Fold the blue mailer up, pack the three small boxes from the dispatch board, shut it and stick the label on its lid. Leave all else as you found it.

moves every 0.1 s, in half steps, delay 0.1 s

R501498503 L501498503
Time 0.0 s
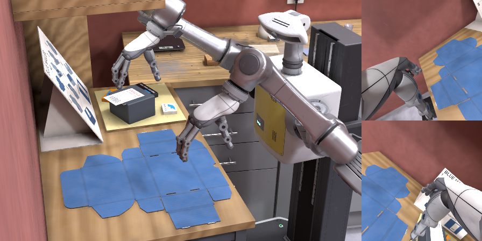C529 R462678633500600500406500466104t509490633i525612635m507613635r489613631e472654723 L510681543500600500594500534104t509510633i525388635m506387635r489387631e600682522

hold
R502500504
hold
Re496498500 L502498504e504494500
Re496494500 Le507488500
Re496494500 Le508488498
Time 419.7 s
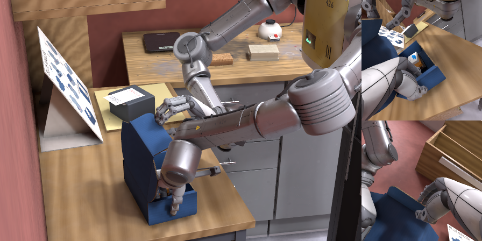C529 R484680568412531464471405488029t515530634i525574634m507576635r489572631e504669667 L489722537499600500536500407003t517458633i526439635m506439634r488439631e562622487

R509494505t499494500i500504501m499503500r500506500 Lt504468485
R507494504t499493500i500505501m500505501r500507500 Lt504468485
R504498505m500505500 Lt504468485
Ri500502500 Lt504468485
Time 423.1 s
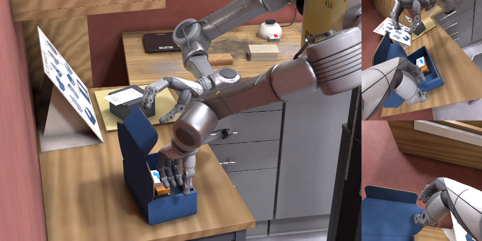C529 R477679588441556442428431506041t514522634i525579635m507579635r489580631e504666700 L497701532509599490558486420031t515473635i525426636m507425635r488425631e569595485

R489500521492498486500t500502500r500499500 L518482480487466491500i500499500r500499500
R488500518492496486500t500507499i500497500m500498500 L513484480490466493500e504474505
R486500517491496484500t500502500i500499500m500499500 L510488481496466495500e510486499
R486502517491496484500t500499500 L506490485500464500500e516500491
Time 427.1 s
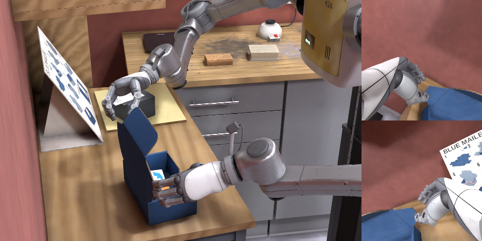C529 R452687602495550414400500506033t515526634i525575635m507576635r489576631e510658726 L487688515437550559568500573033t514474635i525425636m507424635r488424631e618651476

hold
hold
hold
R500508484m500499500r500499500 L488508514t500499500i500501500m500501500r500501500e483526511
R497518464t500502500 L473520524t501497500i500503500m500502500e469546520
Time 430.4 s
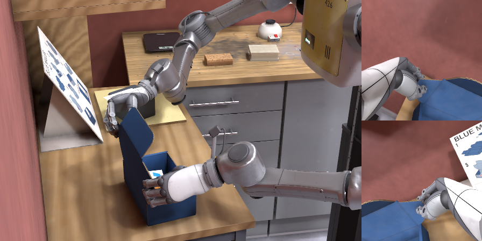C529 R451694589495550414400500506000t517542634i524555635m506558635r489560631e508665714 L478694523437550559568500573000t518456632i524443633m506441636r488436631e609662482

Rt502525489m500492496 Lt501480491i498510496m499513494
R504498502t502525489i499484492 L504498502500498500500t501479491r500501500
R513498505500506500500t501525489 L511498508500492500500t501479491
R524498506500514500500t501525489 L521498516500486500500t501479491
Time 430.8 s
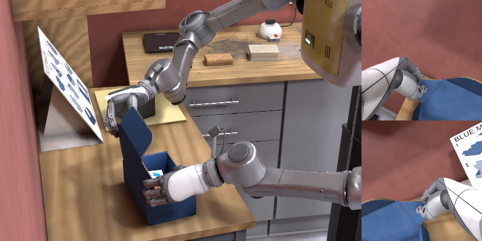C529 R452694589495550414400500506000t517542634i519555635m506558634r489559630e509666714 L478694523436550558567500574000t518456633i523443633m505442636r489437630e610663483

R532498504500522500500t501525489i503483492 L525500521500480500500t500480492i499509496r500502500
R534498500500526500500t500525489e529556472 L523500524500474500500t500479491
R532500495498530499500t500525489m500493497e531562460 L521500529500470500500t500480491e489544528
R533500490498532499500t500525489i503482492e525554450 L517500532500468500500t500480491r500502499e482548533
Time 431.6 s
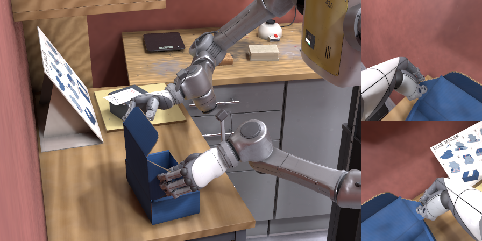C529 R462694589463550422409500542000t517543633i522556635m506556634r489558630e518684701 L485694531419550531536500593000t517457633i524442633m505444635r489440630e607680494

R526504478499516502500t498524490i498486494 L504508534500484500500t499479491
R527504476499512502500t498525489i493490496r500499500 L502506535500488500500t499479491i498510496
R526504473500510500500t498526489m500497499 L500506538500490500500t499479491
R523506474502510501500t498525489i495485494e522526451 L497508539500492500500t499479491
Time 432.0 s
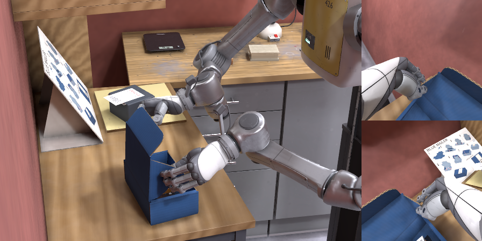C529 R467695586453550427416500554000t517542634i526559636m506556634r489557630e522689692 L487695536416550520523501597000t517457633i524441633m507442636r489440630e603688502

R521512477499506506500t498524489i496483493m500496498r500499500e531530464 L499514536500496504500t502477490m499510496
R521518482494500511500t503526488i496480491m500493496e536530481 L502520533499500511500t502477490i499513495m498512495e510532535
R523522487493496512500t503526488e543532496 L506524531497504514500t502477490e530540541
R524526490493494517500t503526488r500499500e550534504 L508528527495506518500t502478490e543540542
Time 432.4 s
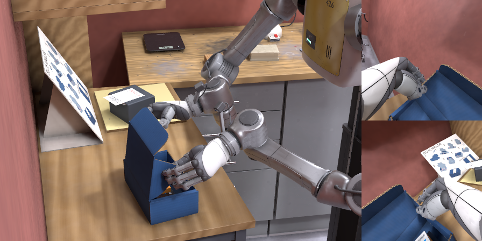C529 R470697585445545430420496560001t517543634i527562637m507559635r489556630e530696688 L488697540412545512516504599002t518455633i524436635m506438637r489440630e605694510

R521528491492492519500t503525488e553534508 L508532523494508519500t502479490e548536542
R521530491492490519500t503525488e550530509 L508534518493508517500t502479490e547532539
R518530492495492518500t503525488r500499500e541522508 L507534517494508515500t502480490e541524534
R515530492496492516500t503525488e532516508 L506534515494508515500t502480490e534516525
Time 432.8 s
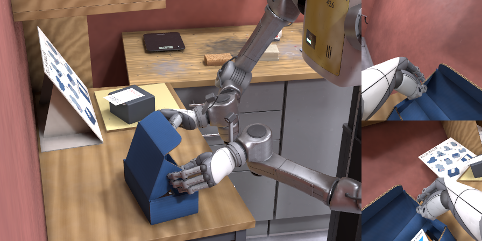C529 R474702587438531428422487562001t517543633i529562637m507559635r489555630e541703690 L492701541406532509514514598002t518454632i524434635m505437638r489440630e616701519

R514530491497490510500t503525489e525512509 L505534512497510510500t502480491i498518494e529510518
R511528492500490504500t503525489i493479492r500499500e521510507 L503532511t502480491e522508514
R507518490t503525488 L500522509t502480491
Rt503525488m499492496 L495514509501506498500t502480491
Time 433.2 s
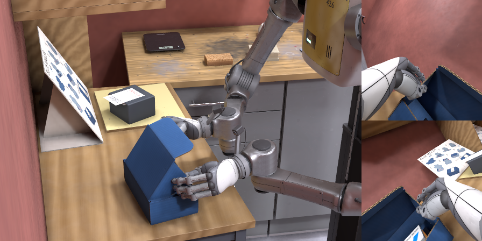C529 R475705588437525426422484561001t517543633i528563637m507559635r489555630e546705691 L494705542404526510514517598002t518454632i525434636m505437638r489440630e621703523

Rt503525488i494478491 Lt502480491
Rt503525489 L493512508t502480491
Rt502519492i495483494m499494497 Lt502480491
R504510488t501507498i498494498m500498499r500499500 L495512509502504496500t502480491e502504508
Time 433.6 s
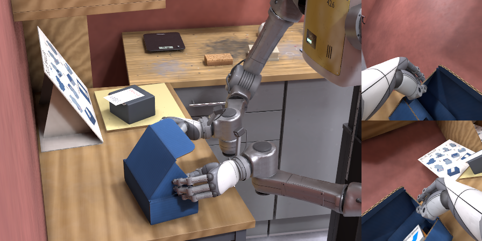C529 R475705588438525426422484560002t517543634i527563637m506559635r489555631e546705691 L494705542404525509514517598002t518454632i525434636m505437638r489440630e621704523

R503508490t500499500i499500500m500501500r500501500 L496512507504500497500t502480491e505510521
Ri500501500 L498510508504500497500t502480491e503510520
R501506494t500501500i500499500 L498508508504498497500t502481491e500506513
R500504496501498498500t500501499i500499499 L498508508502498496500t502481491i498517494e499504511
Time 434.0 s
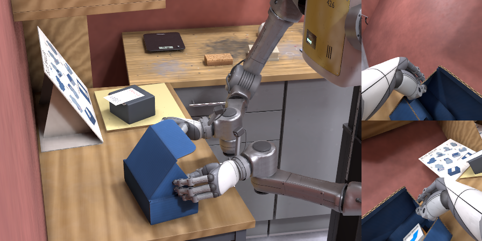C529 R476706587439526425421484559006t517541634i527565638m506560635r490557631e546705692 L494706542403525507511515598001t518454632i525435636m505438638r489439630e621706527

Rt500500499i500500499m500502500r499500500 L500508509502498496500t502480491
R500502496t499496499i500504499m500506500r499505500 L501508507504498497500t502481491
R504502497t500498500i499502499m500503500r499506500 L501508507504498497500t502481491r500502500
R512500504t499495500i499504498m500504500r499510500 Lt502480491m501513493
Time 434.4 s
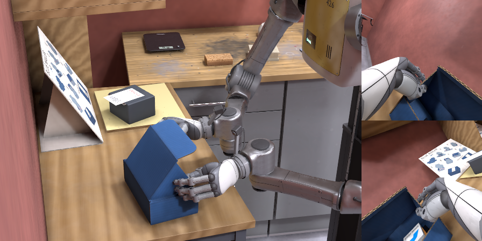C529 R476706587439527425421484559013t517538633i527569636m506564635r489562631e547705692 L494706542403525503507514599001t518454632i526436635m505438638r489438630e621707530

R520498509i498501498m500503500r499509500 Lt502480491
R532494517t499493500i498503498m500506500r499509500 Lt502480491i497515494r500503499
R536488526502498501500t499495501i498501499m500504500r500503501 Lt502480490m499513494
R524480536509494500500t499494500i499503500m500505500r500504501e500494541 Lt502480490r499503499
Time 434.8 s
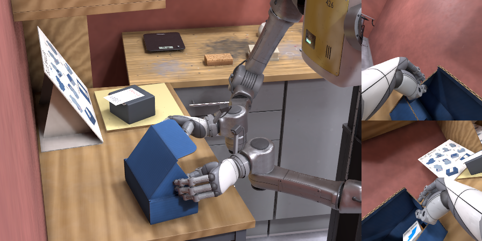C529 R482705591440527425420483558023t515532634i524572634m507570635r488571631e551706696 L494706542403525503507514599001t518454632i525437635m508438637r490439631e621707530

R508472541515490497500t499496500i500502501e483484552 Lt502480490
R491464543525486495500m500503500r500503500e467472557 Lt502480491
R480460541531484494500i501501501m500502500e453462557 Lt502480491i498514495
R475456534532482495500e440454547 Lt502480491r500504499
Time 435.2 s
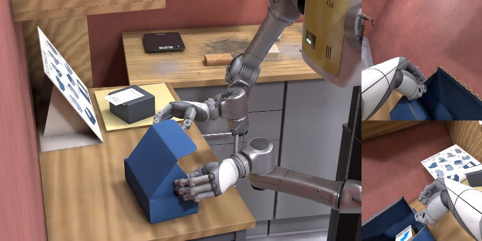C529 R481697600450545426414476545030t515528634i525574635m507574635r488574631e544701708 L494706542403525503507514599001t518454632i525437635m507438637r489439631e621707530

R475452521534482496500t500498500i500501500m500502500r500502500e432450534 Lt503479491
R473450504535482494500e423446513 Lt503479491m499512495
R472448489533482493500i500501500e417442494 Lt503479491r499504498
R473446479535482494500i500501500e413438480 Lt503480490r499505498
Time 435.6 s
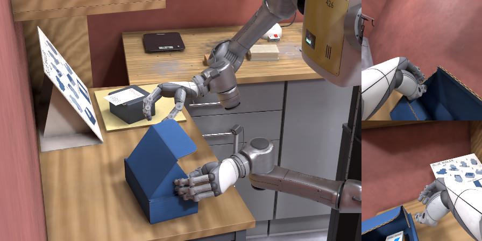C529 R475687600462564434408471525033t515526634i525575635m507575635r488576631e528689711 L494706542403525503507514599001t518454632i525436635m507438637r489439631e621707530

R474444472535482494500t500498500i500502500m500501500r500501500e411432470 Lt503480490
R475444471534482496500e415426468
R478448470532480495500t500499500i500501500
R495464463532482495500
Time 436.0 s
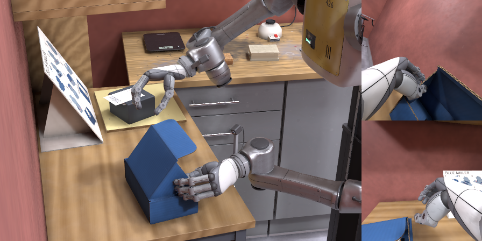C529 R471678595472579446405471507036t514525634i525577635m507576635r488577631e510674705 L494706542403525503507514599001t518454632i525437635m507439637r489439631e621707530

R514482458532484495500i500499500
R523492453531484494500
R524492452531482494500i500499500m500499500r500499500e459452437
R525494450532482495500t500502500i500499500
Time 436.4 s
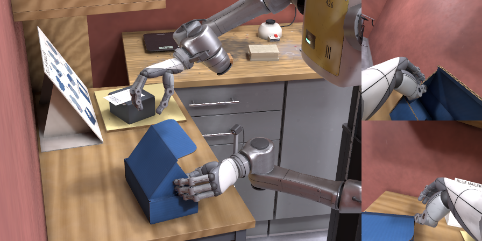C529 R475676584482592466404476486035t514525634i525576635m507576635r488576631e501664692 L494706542403525503507514599001t518454632i525437635m507439637r489439631e621707530

R524494452532482495500t500508499i500496499m500498499
R527494451533482493500t500499500i500501500m500501500
R526494453532482495500t500503500i500498500m500498500
R525494454530484496500t500497501i500501501m500500501
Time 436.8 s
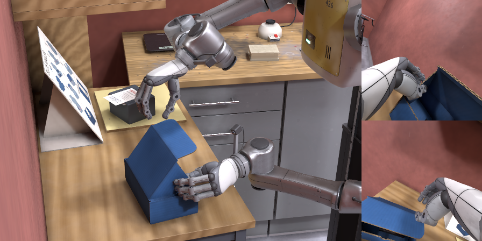C529 R481676574489599487406486468030t515528634i525574635m507575635r488576631e495655675 L494706542403525503507514599001t518455632i525437635m507439637r489439631e621707530

R524496461526486494500t500503500i500499500e489458437
R515498476515490497500t500498500i500501500 Lt504479490r500506497
R506496494504496500500t500499500
R500496504500500500500
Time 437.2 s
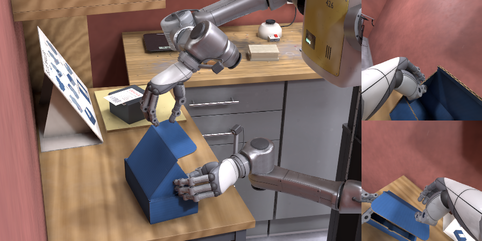C529 R484676570491600497408491462031t515527634i525575635m507575636r488576631e494649666 L494706542403525503507514599001t518455632i525437635m507439637r489440630e621707530

R500498504
hold
hold
R499500502
R497500501
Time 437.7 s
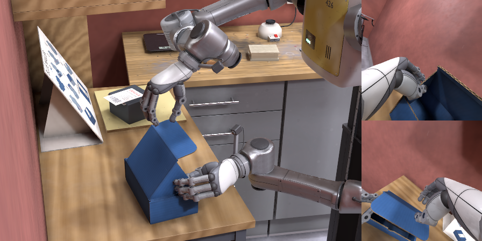C529 R483676570492600497408491462032t515527634i525575635m507575636r488576631e494649666 L494706542403525503507514599001t518455632i525437635m507439637r489440630e621707530

R499500502
hold
Lt506478490i498513495m499511495
Lt506478490
R501508503502500496500 Lt506478490
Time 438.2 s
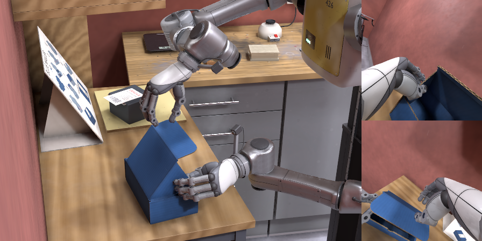C529 R483676570492600497408491462032t515527634i525575635m507575636r488576631e494649666 L494706542403525503507514599001t518455632i526437635m507439637r489440630e621707530

R500524504503500490500 Lt506478490i497513495
R500534504505502487500 Lt506478490
R502536505505502487500 Lt506478489
R504528505502500496500 Lt506478490
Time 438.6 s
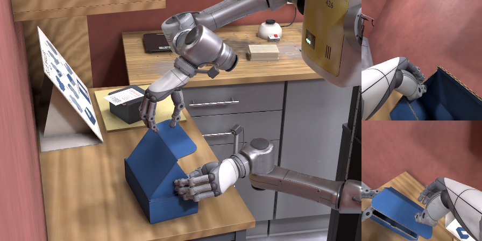C529 R483683571501600501407501463032t515527634i525575635m507575636r488576631e495652666 L494706542403525503507514599000t518455632i525437635m507439637r489439630e621707530

R507514504494500515500 Lt506478489
R509506505488500530500 Lt507478490
R511508506486500534500 Lt507478490
R510508507486500534500e507518517 Lt507478490
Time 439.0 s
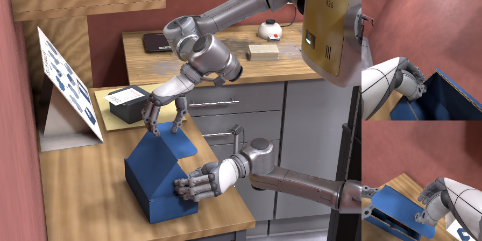C529 R484685571483598494409482463032t515527634i525575635m507575636r488576631e496656669 L494706542403525503507514599001t518455632i525437635m507439637r489439630e621707530

R508508507486500534500t500499501e506516515 Lt507478490
R507512504487500527500e507518513 Lt507478490
R504520502492500519500e507516508 L500506504501502498500t507478490
R497524501 Lt507478490m499510496r499506497
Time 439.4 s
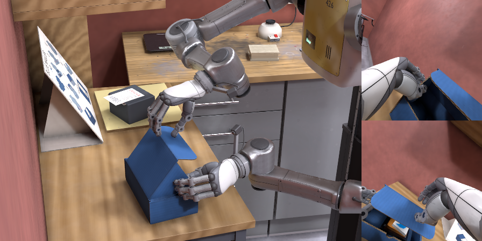C529 R485686571464592486414462466032t515527634i525575635m507575636r488576631e498659671 L494706542403525503507514599000t518455632i525437635m507439637r490439630e621707530

R492524498498500504500t500499500 Lt507478490i498512496
R488526498500500500500 Lt507478490
R486528497501500494500 Lt507478490
R484528496505500487500 Lt507478489
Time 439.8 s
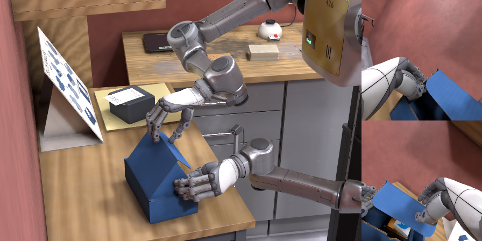C529 R483692570467593487413464465032t515526634i525575635m507575636r488576631e499661672 L494706542403525503507514599001t518454632i524437635m507439638r489439630e621707530

R482526495508500481500t500499500 Lt507478489
R486520497506500485500t500499500 Lt508478489
R493510501502500492500 Lt508478489
Rt500502500 Lt508478489
